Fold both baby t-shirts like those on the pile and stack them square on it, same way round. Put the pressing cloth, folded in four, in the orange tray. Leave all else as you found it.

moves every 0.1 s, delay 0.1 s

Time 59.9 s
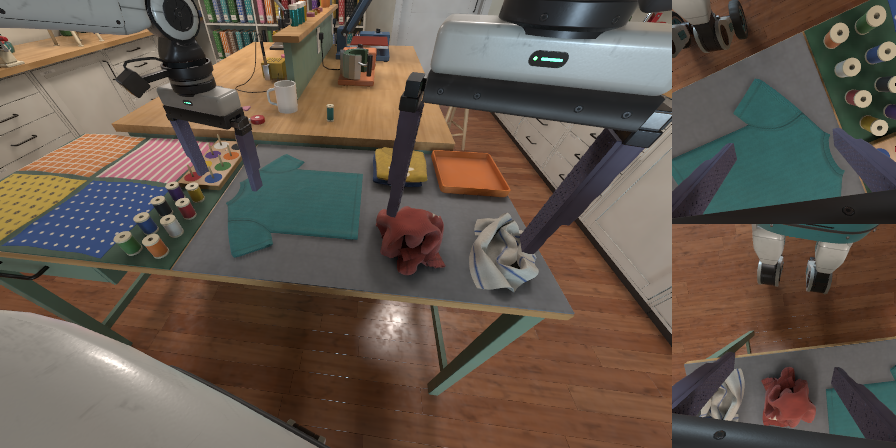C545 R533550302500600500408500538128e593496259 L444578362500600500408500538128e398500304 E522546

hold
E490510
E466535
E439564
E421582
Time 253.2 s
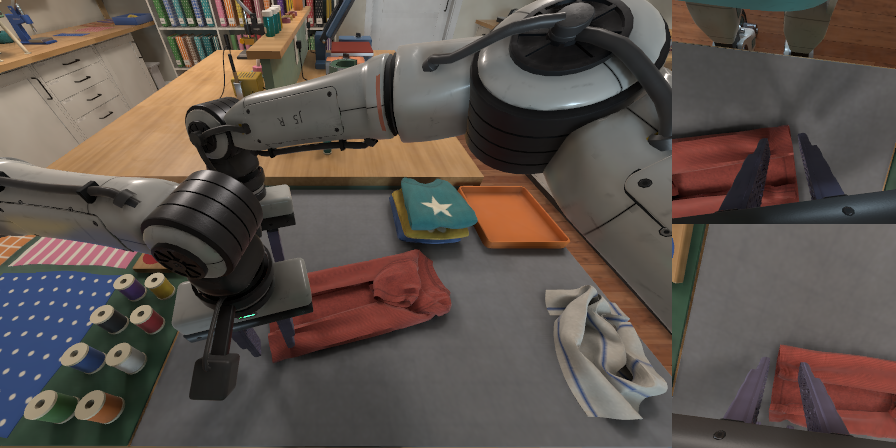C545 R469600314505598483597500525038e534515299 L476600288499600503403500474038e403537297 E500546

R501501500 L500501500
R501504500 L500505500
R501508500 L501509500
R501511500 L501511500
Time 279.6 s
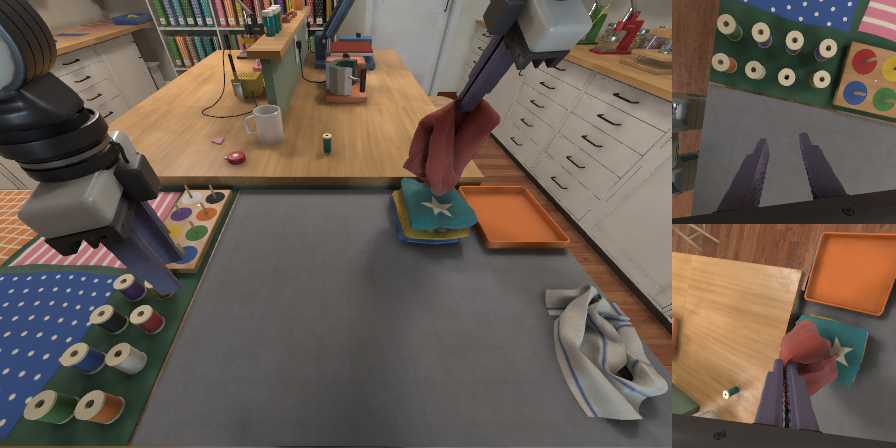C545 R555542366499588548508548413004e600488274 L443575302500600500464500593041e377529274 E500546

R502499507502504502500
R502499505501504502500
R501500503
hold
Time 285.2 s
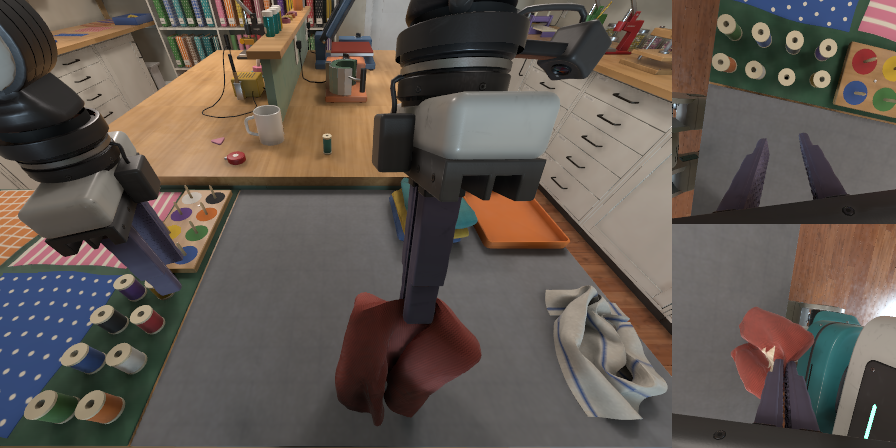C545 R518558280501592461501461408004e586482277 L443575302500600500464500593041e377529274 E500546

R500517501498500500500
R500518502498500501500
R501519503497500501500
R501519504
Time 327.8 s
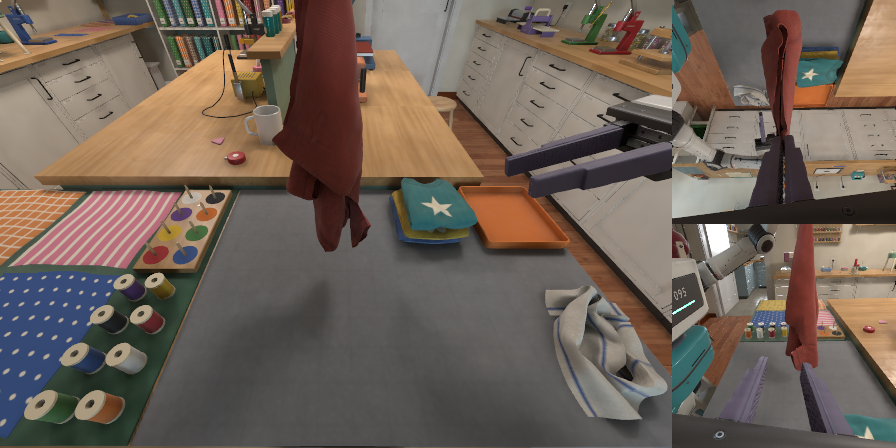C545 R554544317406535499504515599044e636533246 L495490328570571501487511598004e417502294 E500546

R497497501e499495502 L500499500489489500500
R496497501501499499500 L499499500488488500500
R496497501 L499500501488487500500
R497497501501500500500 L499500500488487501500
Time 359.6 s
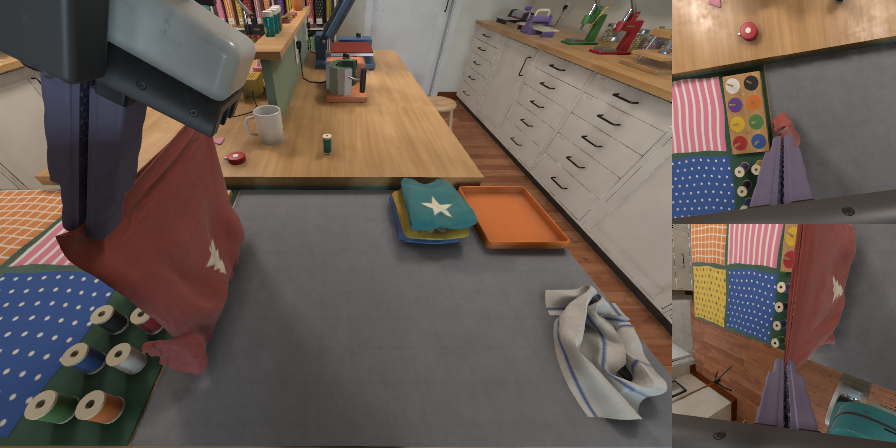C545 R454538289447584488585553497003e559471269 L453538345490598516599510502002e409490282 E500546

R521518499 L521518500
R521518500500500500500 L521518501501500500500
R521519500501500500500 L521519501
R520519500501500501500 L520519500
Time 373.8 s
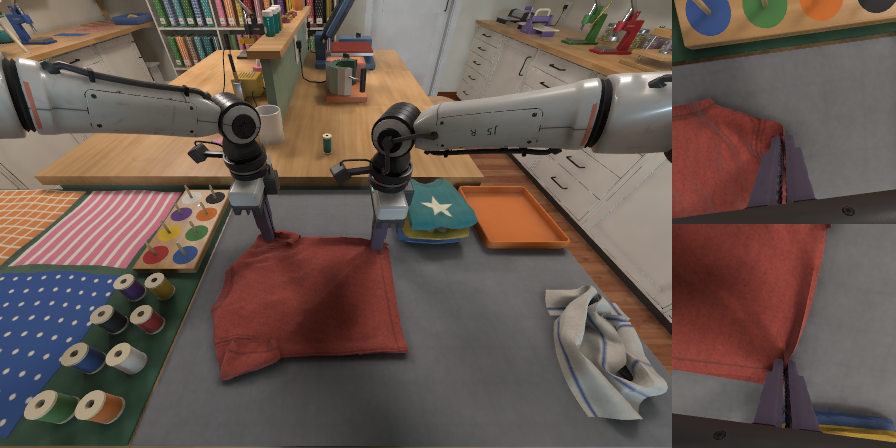C545 R522608342500600506498494600004e583519301 L462606348500600504499496600005e410514297 E500546

R500492496507501500500 L500487492505500500500
R500493495507500500500 L500488490505500500500
R500494495507500500500 L500489489504500500500
R500494494506500500500 L500490487504500500500
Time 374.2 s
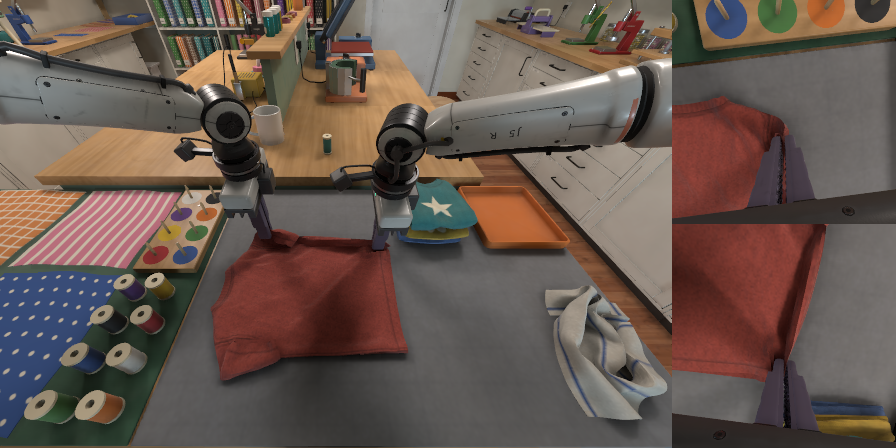C545 R522605340500599516499484599003e586515299 L462601344500599511499489599005e406508293 E500546

R500494493506500500500 L500491486505500500500e493486489
R500496492507500500500 L500493486505500500500
R500496492507500500500 L500494485504500500500
R500497492507500500500 L500496485504500501500e491497493
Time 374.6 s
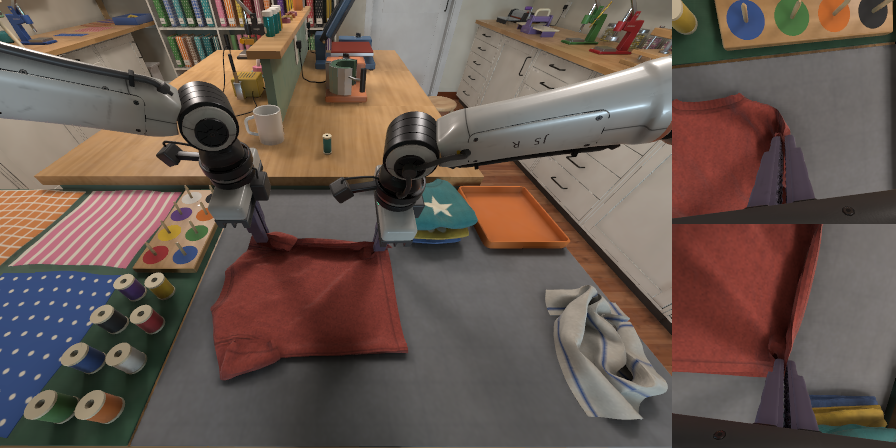C545 R522603337500596526499474596003e589511296 L462597338500598519499481598005e403503288 E500546

R500498493507500500500 L500497485504500501500e489502494
R500499493507500500500 L500499485504500500500e490502494
R500499492506500500500 L501501485505500500500
R500500492506500500500e499493498 L501502486505500500500
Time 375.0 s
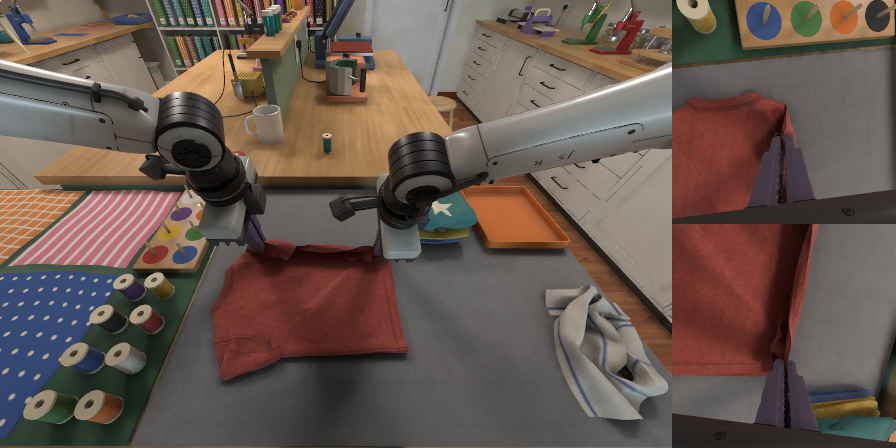C545 R522602334500593536499464593003e590509295 L462596331499597526499474597005e399503285 E500546

R501501493507500500500 L500503486504500500500
R500503493507500500500 L500505487504500500500
R500503494507500500500 L500507488505500500500
R501504495507500500500 L500509489505500500500
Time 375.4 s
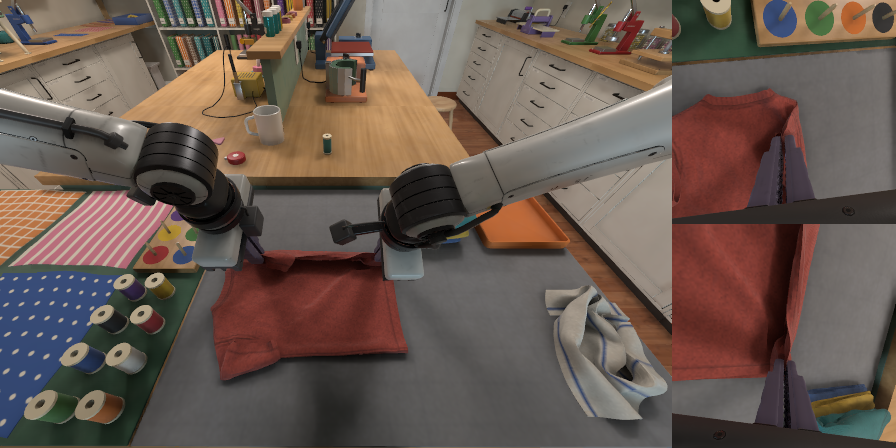C545 R522603331500589546499454589003e589508295 L462599326499594533499467594005e397502284 E500546

R500505495507500500500 L500510490504500500500e498507503
R500505496506500500500 L500510492504500500500e498513505
R500505497505500500500 L500509494504500500500e497511504
R500504497504500500500 L500508496503500500500e499509504
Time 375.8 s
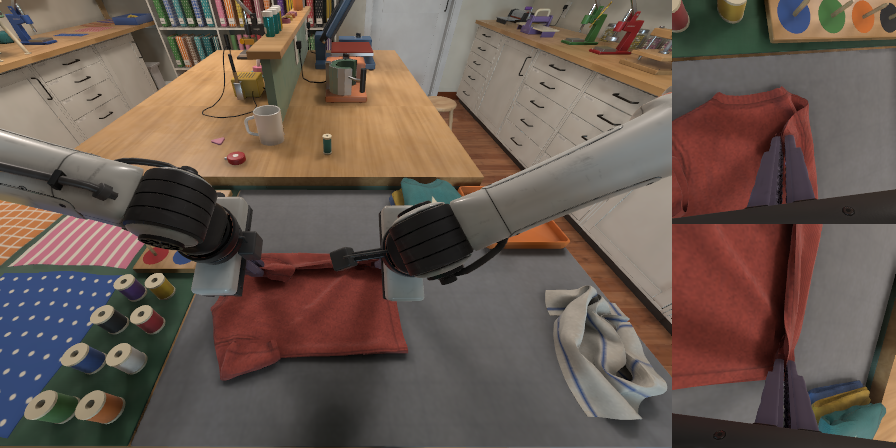C545 R522605329500584554499446584003e587510296 L462603322499592539499461592005e396506285 E500546

R500503498504500500500 L500507497502500500500
hold
hold
hold
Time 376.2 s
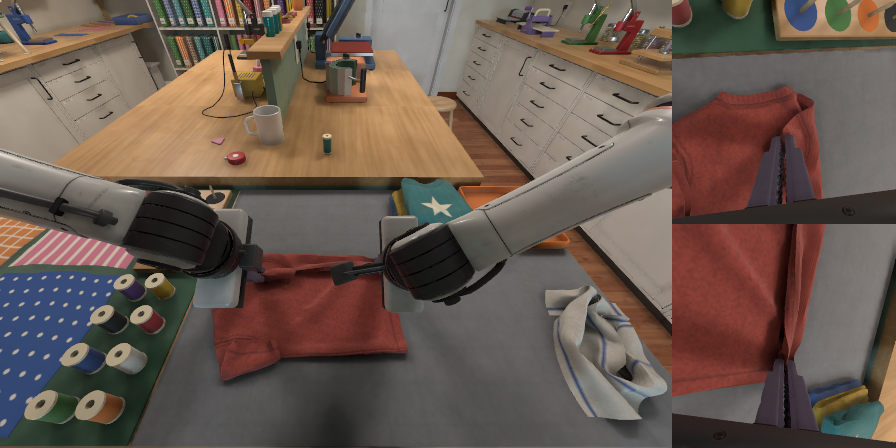C545 R522606328500582557499443582003e586511297 L462605321499591541499459591005e396508286 E500546

R500499500500500500510 L500499500500500500505
R500498499500500500516 L500499499501500500514
R500497498 L500498498
R500497499500500500525 L499498498501500500523
R500497499 L500498499
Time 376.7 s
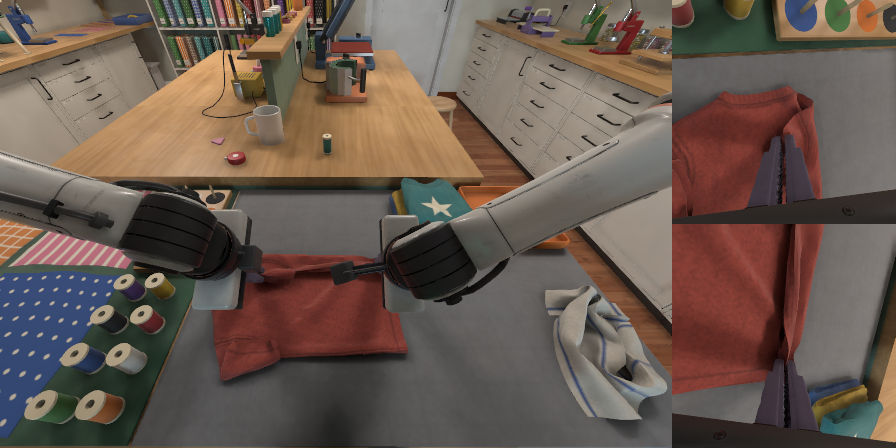C545 R522605328500582557499443582020e586510297 L462604321500591542499458591026e396508286 E500546

R500498499501500500500 L500499499
R500499499 L500499499
hold
hold
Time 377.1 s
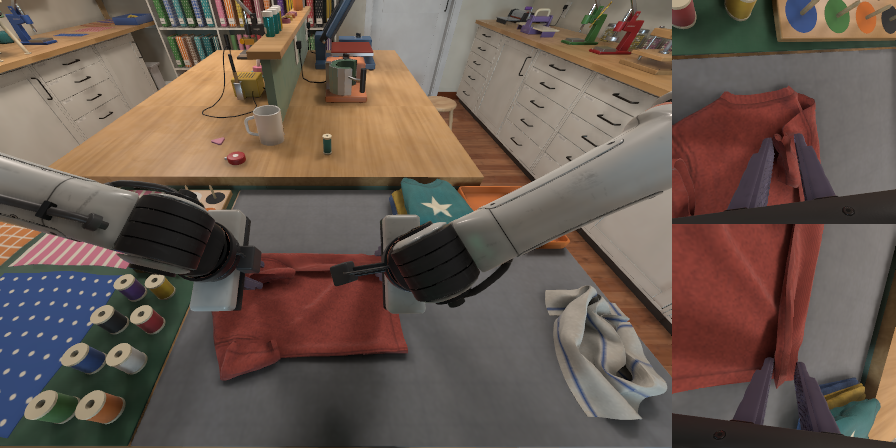C545 R522604327500582557499443582028e586510297 L462604320500591542499458591028e396507286 E500546

R500500500
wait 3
R500499497498500500500 L500500498498500500500
R500499493495500500500 L501500496497500500500
R500499489493500500500 L501500494495499500500
R500498486491500500500 L500500491493500500500
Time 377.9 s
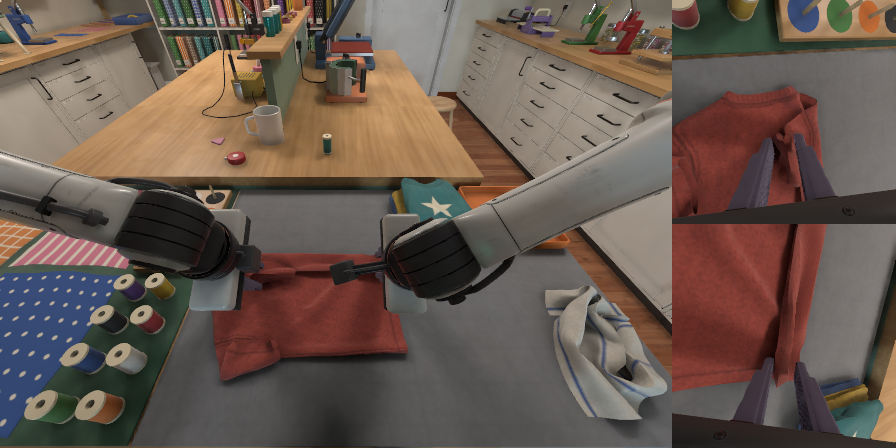C545 R522604325500585553499447585028e587509296 L462604319499592539499461592028e396507286 E500546

R500497484490500500500e504492494 L500499490493500500500
R500497484490500500503e504492494 L500498489493500500500
R500497484490500500500 L500498487492500500500
R500497484490500500504 L500498487492500500503
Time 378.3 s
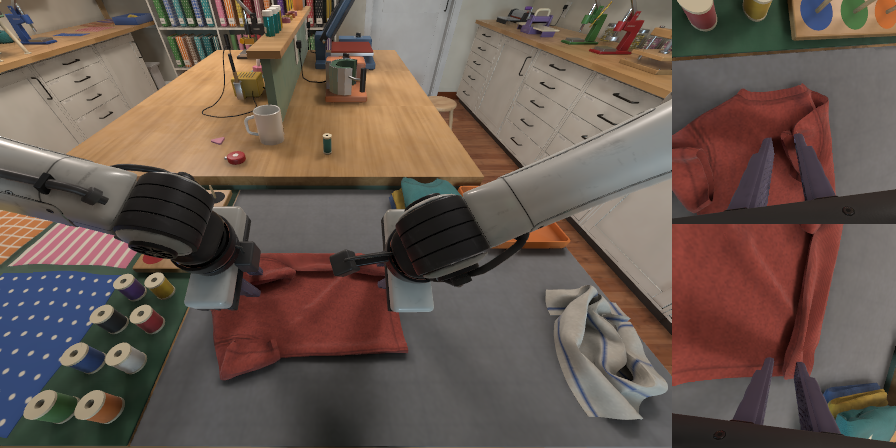C545 R522602318499592540499460592028e590505294 L462603314499596529499471596028e395506284 E500546

R501496484490500500500 L500497487493500500500
R502495484490500500505 L500496486493500500506e500496498
R502494484489500500500 L500495484493500500500e499495497
R501494484489500500500 L499494483493500500500
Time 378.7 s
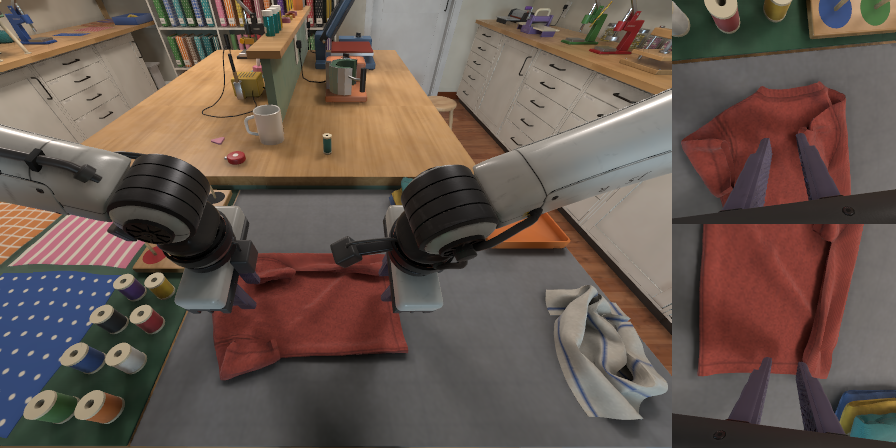C545 R523601311499597526499474597033e592505292 L462601308499598518499482598034e394505283 E500546

R501493484490500500500 L498493481493500500500
R502493483490500500500 L498492481493500500505
R502492483490500499503 L499491480493500500500
R502492484490500499500 L498491480493500500500
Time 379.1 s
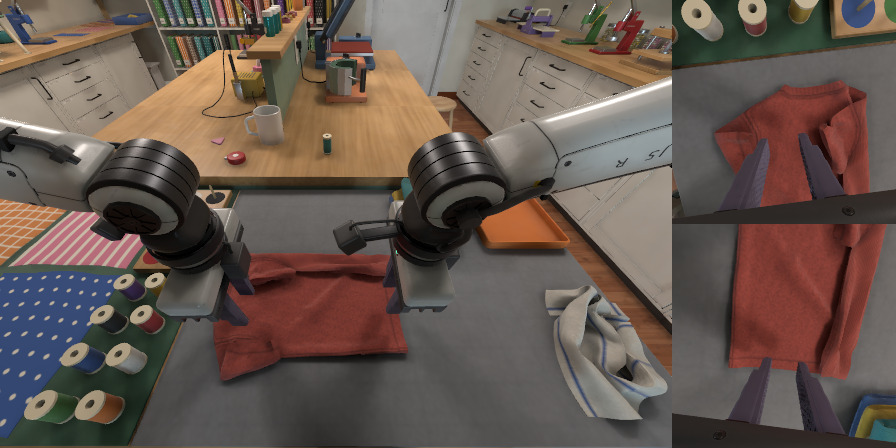C545 R524597304499599510499490599036e595505291 L461598300500600508499492600039e392504281 E500546

R502493487492500500500 L498492483494500500500
R502495490495500500500 L498494487495500500500
R501498495497500500500 L500497493
L500499498
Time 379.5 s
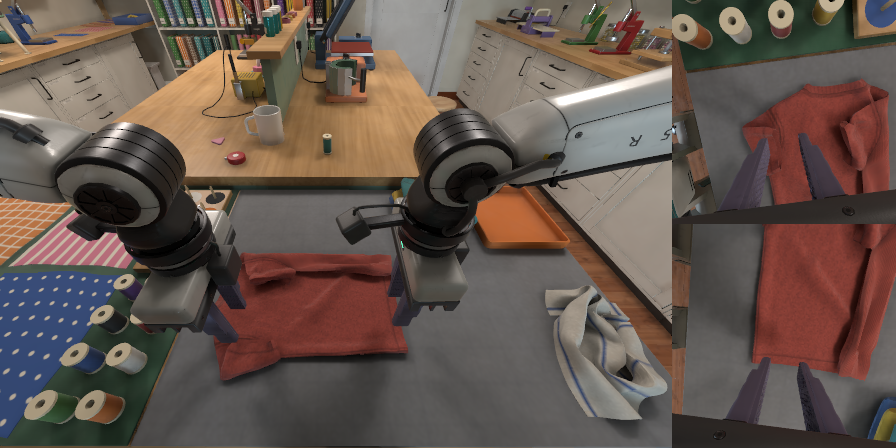C545 R524595299500600500499500600036e596506290 L461595293500600500499500600039e391504279 E500546

hold
R500500500
B499500500
B491500500
B478500500
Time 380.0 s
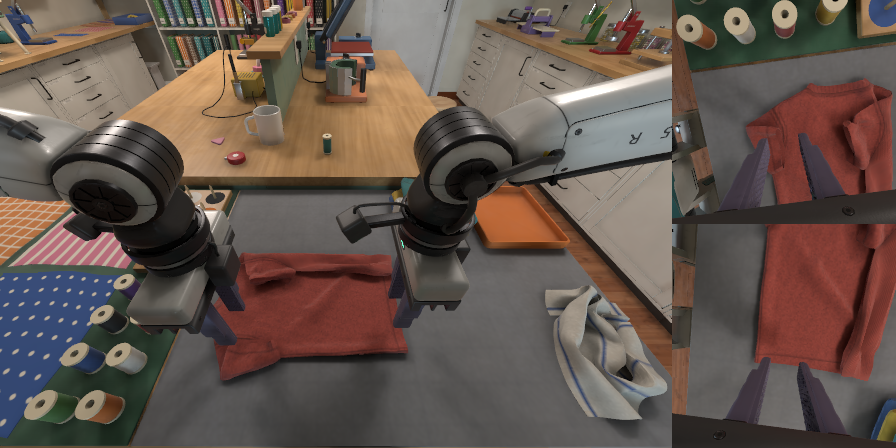C545 R524595299500600499499501600036e596506289 L461595293500600500499500600039e391504278 E500546

B470500500
B473500500
B487500500
hold
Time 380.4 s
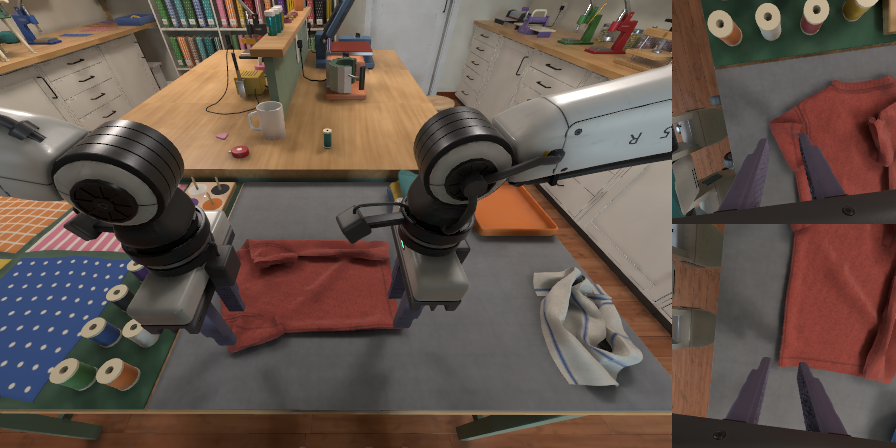C545 R524595299500600500499500600036e596506291 L461595293500600500499500600039e391504280 E500546

hold
hold
hold
hold
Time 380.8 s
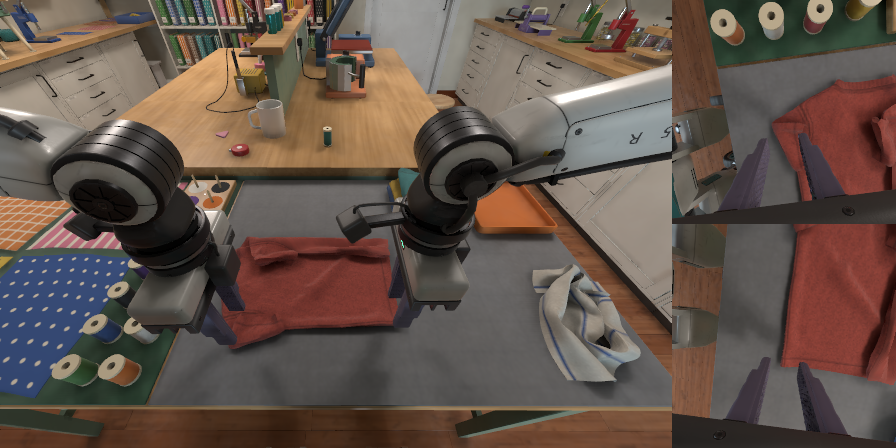C545 R524595299500600500499500600036e596506291 L461595293500600500499500600039e391504279 E500546

hold
R500506501 L500506500
R500512502 L499512499
R500515503 L499515499
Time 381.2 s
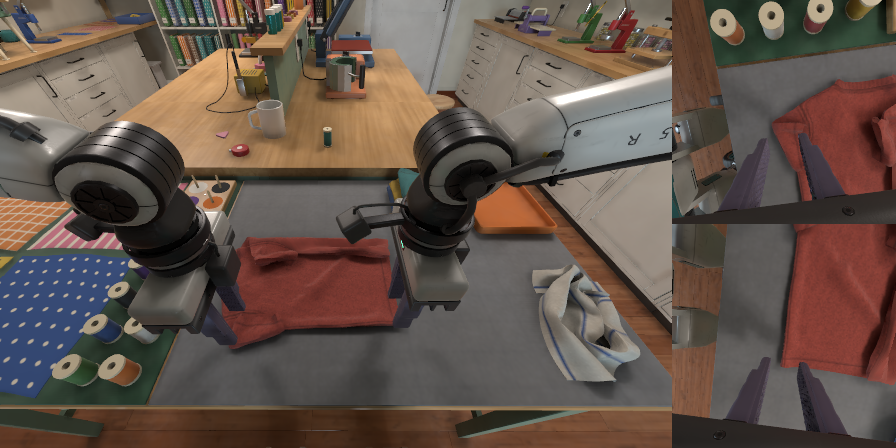C545 R524596299500600500499500600036e596507291 L461597293500600500499500600039e391506280 E500546

R500516502 L499516500
R500517502 L499517499
R499517502 L500516499
R500516502 L500515499
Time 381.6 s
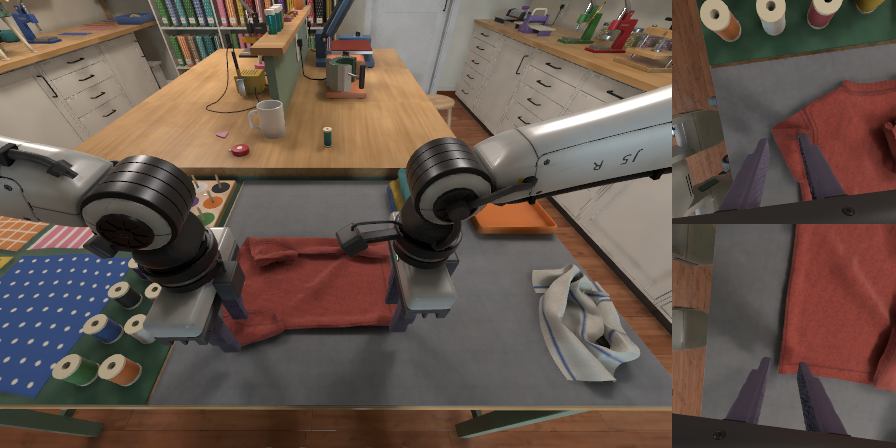C545 R524604300500600499499501600036e594511294 L460604293500600500499500600039e392509283 E500546

R500513502 L499513499
R500507501 L500508499
L500502500
R500501500
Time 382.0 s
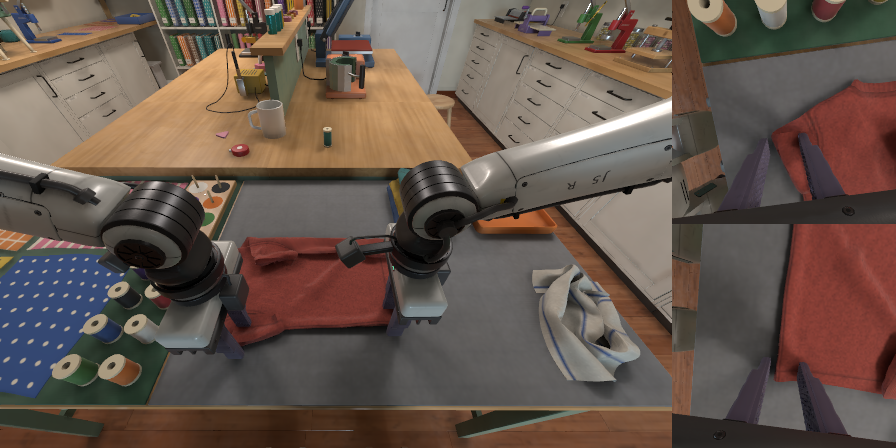C545 R524608301500600500499500600036e594513295 L460608292500600500499500600039e392511284 E500546

hold
R500500500
hold
R500500500 L500501500
R500501500 L500502500
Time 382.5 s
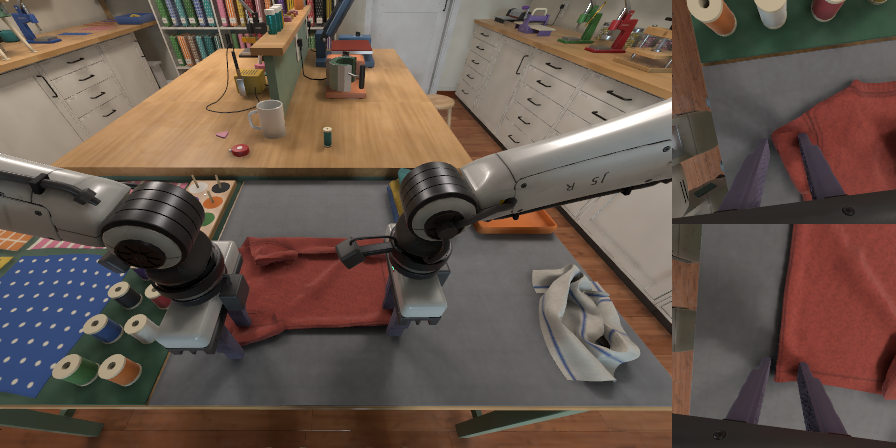C545 R524608301500600500499500600036e594513295 L460608293500600500499500600039e392511284 E500546

R500502500 L500503500
hold
R500501500 L500502500
R500501500
R500502500
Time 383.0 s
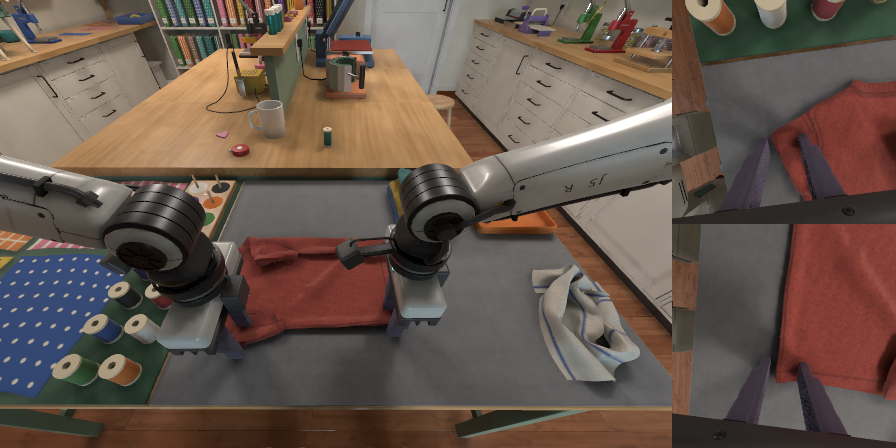C545 R524609301500600500499500600036e594514295 L460609293500600500499500600039e392511284 E500546

hold
L500503500
R500502500
L500502500
hold
R500502501500500500496 L500502500500500500495
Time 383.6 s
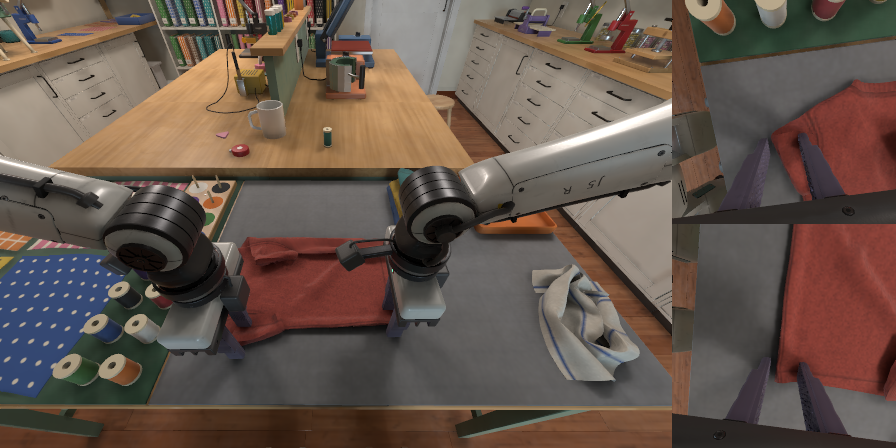C545 R524609301500600500499500600036e594514295 L460609293500600500499500600039e392511284 E500546

R500502502 L500502501
R500502503500500500492 L500502503499500500490
R500502503 L500502504
R500502502499500500493 L500503502499501500492
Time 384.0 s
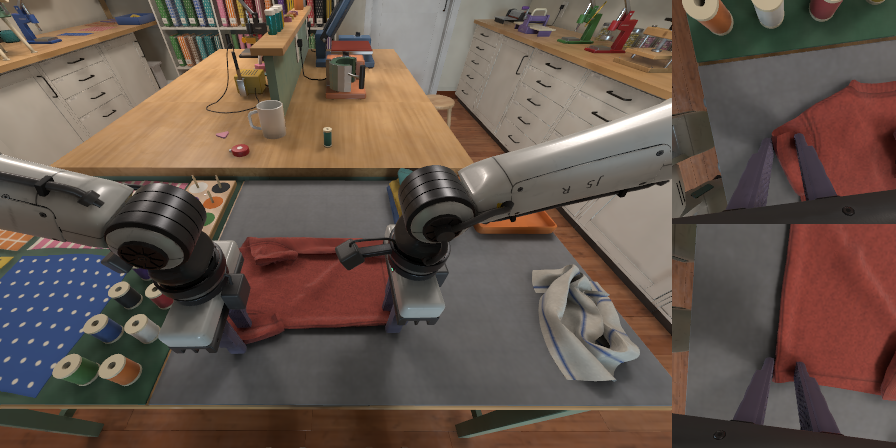C545 R524609302500600501499499600028e594514295 L460609294500600500499500600029e392511285 E500546

R500502503 L500502502
R500502502499500500497 L499502502499500500496
R500502503 L500503503
R500502503500500500495 L500503502499500500495
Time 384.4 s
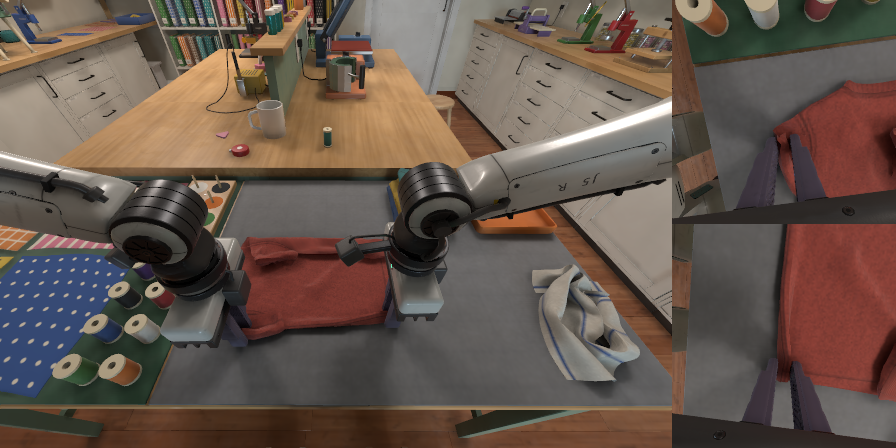C545 R524609303500600500499500600017e593514295 L460609295500600500499500600017e392512285 E500546

R500502504 L500502503
R500502504500500500494 L499502503500500500493
R500502505500500500494 L499503505500500500494
R500502505 L500503505500500500495
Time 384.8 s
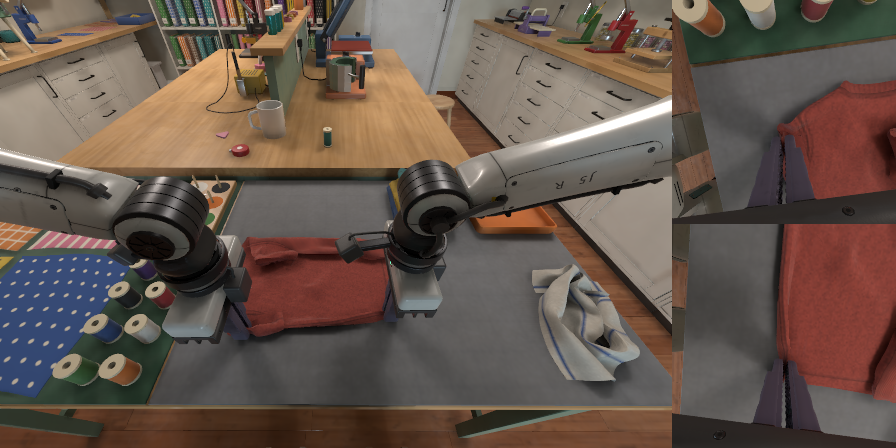C545 R524609304500600500499500600005e593514296 L460609296500600500499500600005e392512285 E500546

hold
hold
L499502502
hold
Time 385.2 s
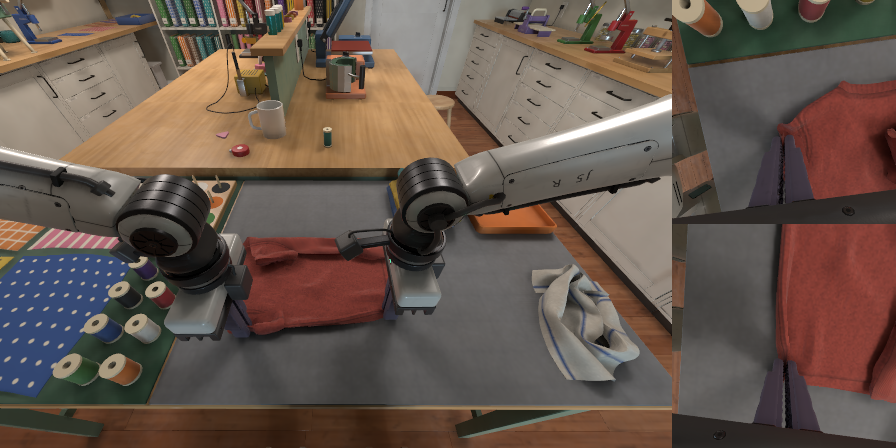C545 R524609304500600500499500600005e593514296 L460609297500600500499500600004e392512285 E500546

hold
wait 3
R501500502499500500500 L500499502499500500500
R501498503497500500500 L500495504498500500500
R500496503495500500500 L500491505497500500500
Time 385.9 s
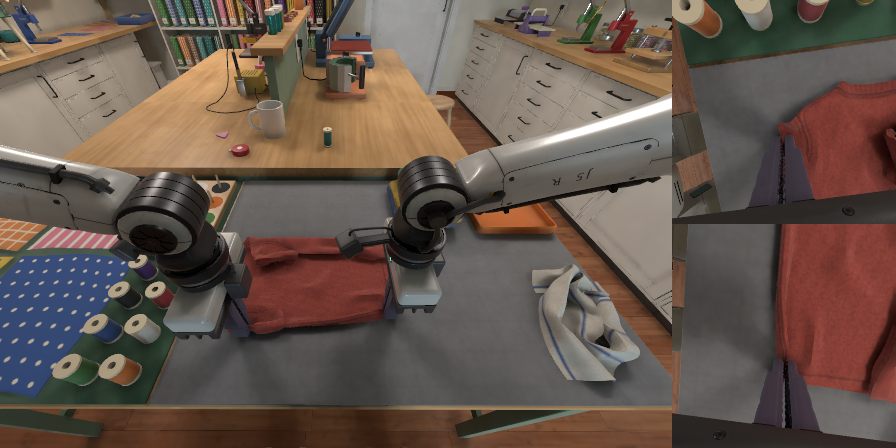C545 R524609305500600498499502600004e594515295 L460608297500600499499501600004e392512284 E500546

R500494503494500500500 L500488506496500500500
R500493503494500499495 L500487507496500500500
R500493504493500499500 L500487509495500500500
R500493505492500500500 L499487511495500500500
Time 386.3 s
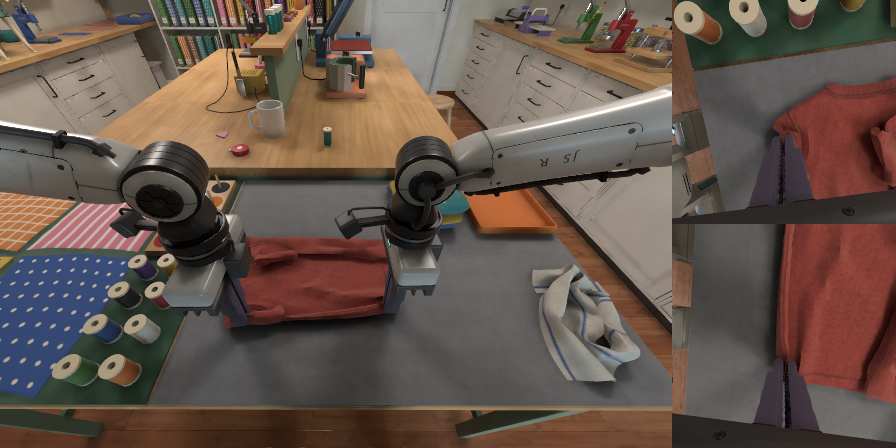C545 R524606306501599488499512599004e593516296 L460602300500600492499508600004e392511284 E500546

R500493506493500500500 L499489512495500500500
R500494506493500500500 L500491513495500500500
R500495506492500500500 L500492514495500500500
R500496507492500500500 L500494514496500500500
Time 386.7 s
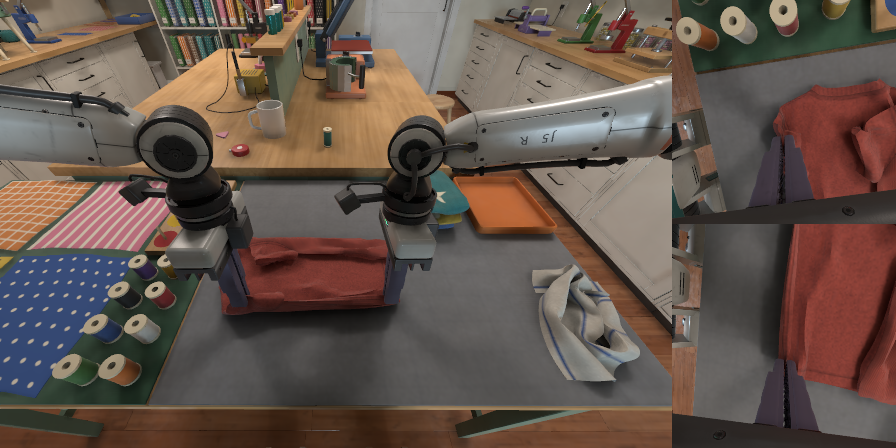C545 R524603309500597476499524597003e591518298 L460598306500599485499515599004e394511286 E500546

R500496507493500500500 L500495514496500500500e508499506
R500498506493500500500 L500497515495500500500
R500499507493500500500 L500499515495500500500
R500500507492500499500 L500502515496500500500
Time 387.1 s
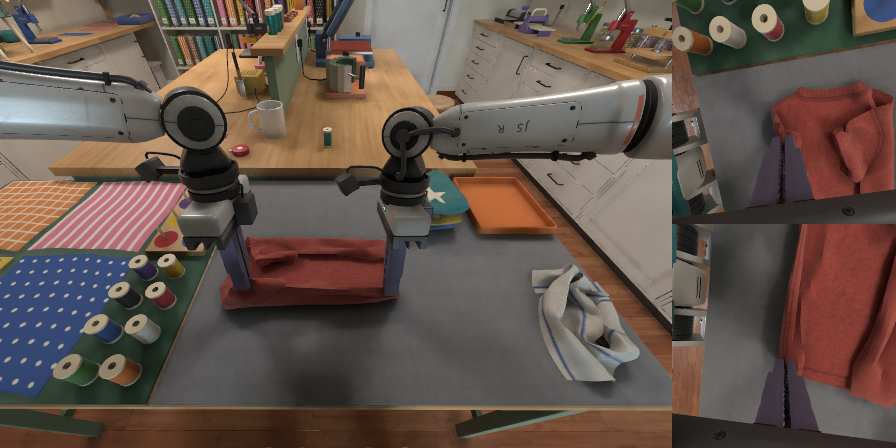C545 R524602312500594466499534594003e588521300 L460596312500597477499523597004e398512289 E500546

R500501506492500499500 L499503514496500500500
R501502506493500500500 L499505513495500500500
R501503506493500500500 L500506513495500500500
R500504505493500500500 L500508511496499500500
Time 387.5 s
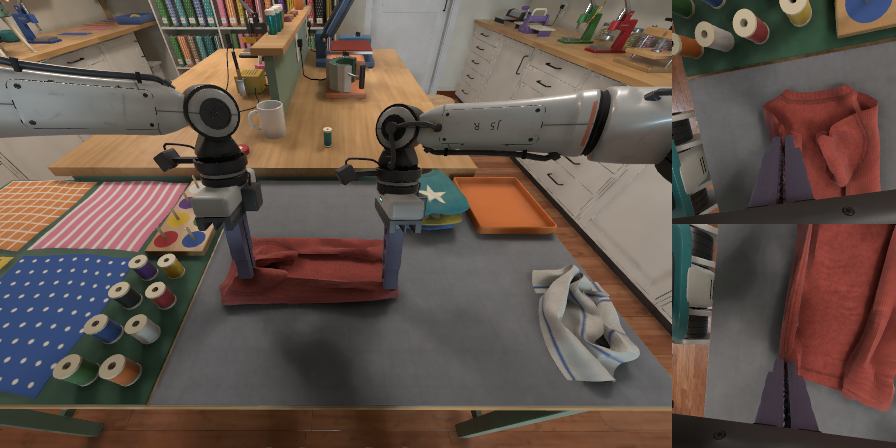C545 R524603315501589455499545589003e583525302 L460598318500595470499530595004e402516293 E500546

R500505504493500500500 L500510509496499500500
R500505503493500500500 L499511508496500500500
R500505503493500500500 L500511506496500500500
R500504502495500500500 L500509504497500500500
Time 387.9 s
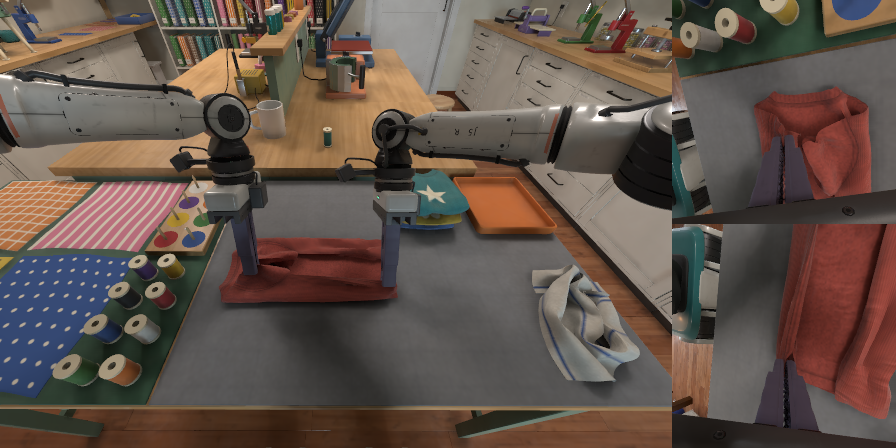C545 R524605316500584445499555584003e578530304 L460603322501593464499536593004e406520297 E500546

R500504501497500500500 L500507503e507502504
L500504501499500501500
R500501500499500499500
hold
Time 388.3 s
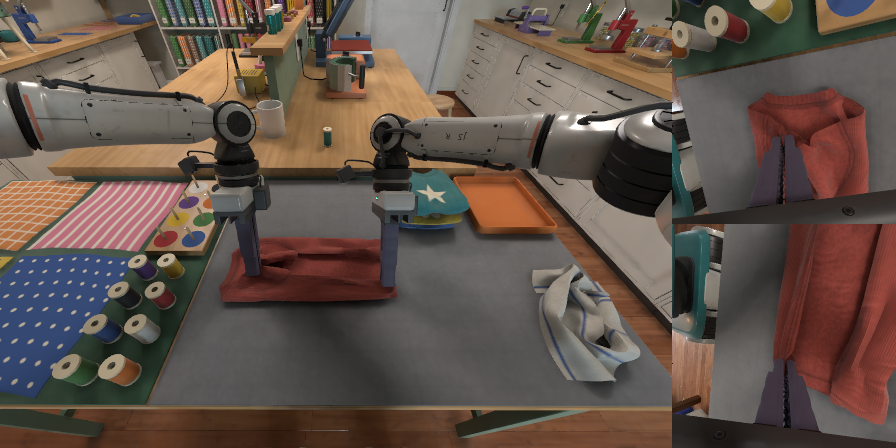C545 R524605317501582443499557582003e576532305 L460604323500593463498537593004e408521298 E500546

hold
hold
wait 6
R500500500500500500510 L500500500500500499510
R500500500500500500507 L500500500500500499506
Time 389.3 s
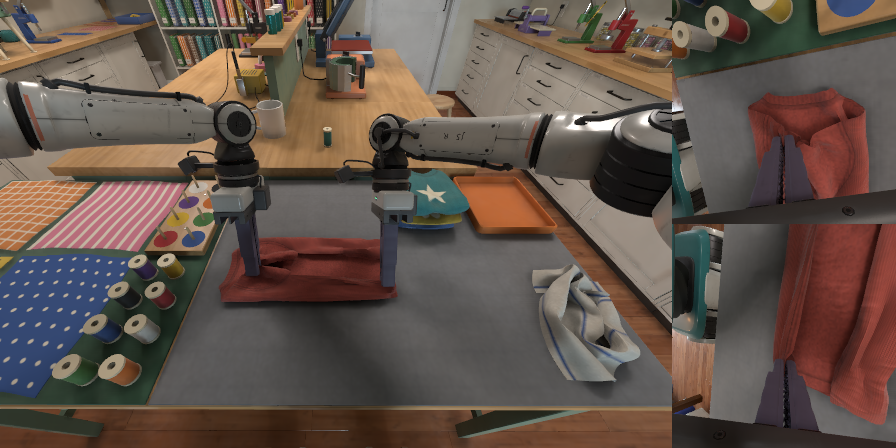C545 R524606317501582443500557582003e576532305 L460604323501593463499537593004e407521297 E500546

hold
hold
R500500500500500500509 L500500500499500501505
hold
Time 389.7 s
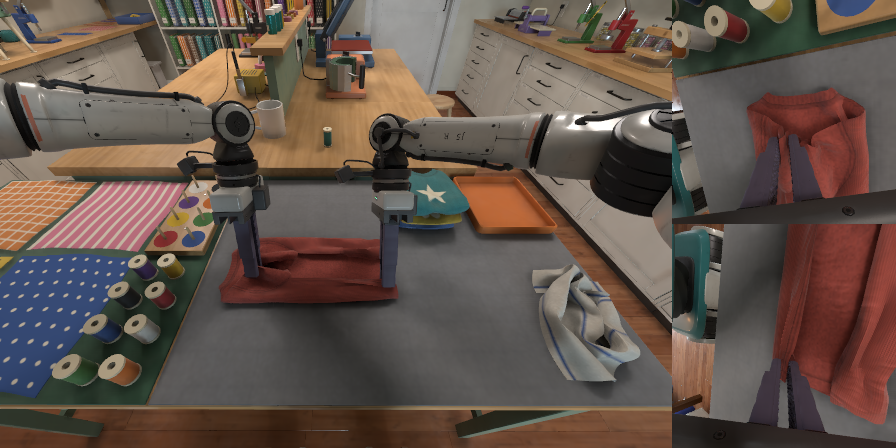C545 R524605317501582443500557582010e576532305 L460604323500593462499538593009e408521298 E500546

L500501500500500500500
hold
hold
hold
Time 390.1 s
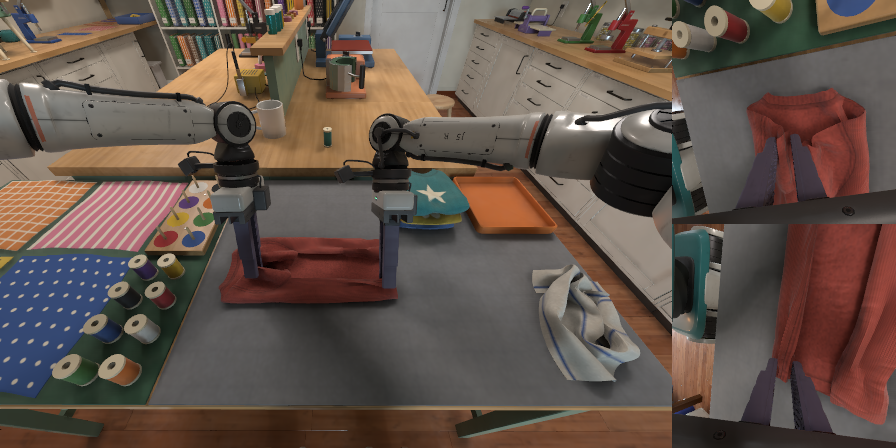C545 R524605317501582443500557582019e576532305 L460605323501593462499538593019e408521298 E500546

R500500500500500500509 L500500500500500500509
hold
hold
hold
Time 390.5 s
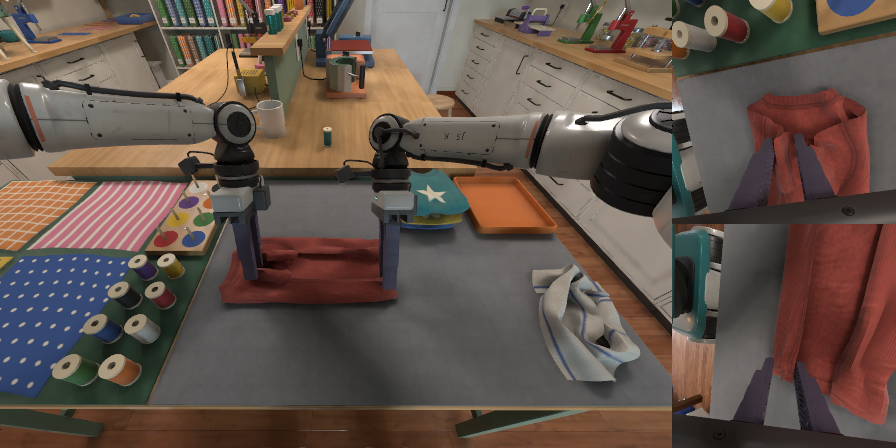C545 R524605317501582443500557582028e576532305 L460605323501593462499538593028e408521298 E500546

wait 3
R500499507 L500498505
R500497516 L500496509
R500496522 L500494512
R499494522 L500492513501500500500
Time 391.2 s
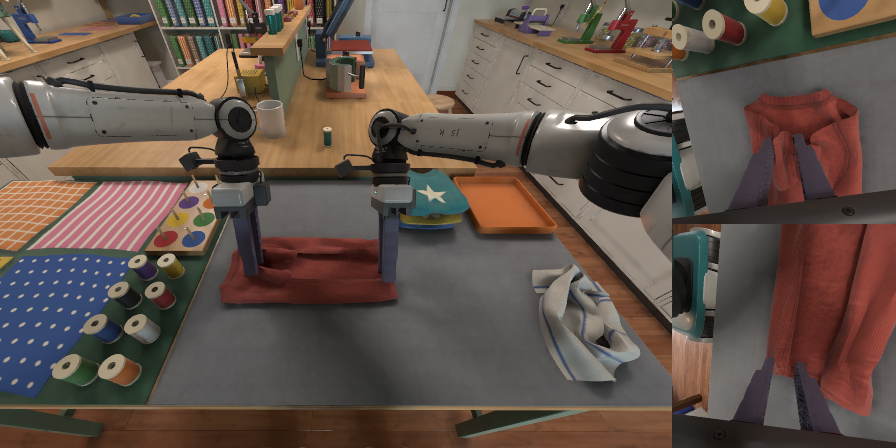C545 R524604323501582443500557582028e571533306 L460603326501593462499538593028e409521298 E500546

R499492515502499501500 L500490510502502500500
R500492507505497502500 L501489507504503500500
R501491504508496502500 L501489505505504499500
R501490503509496502500e513480496 L501489504505504499500
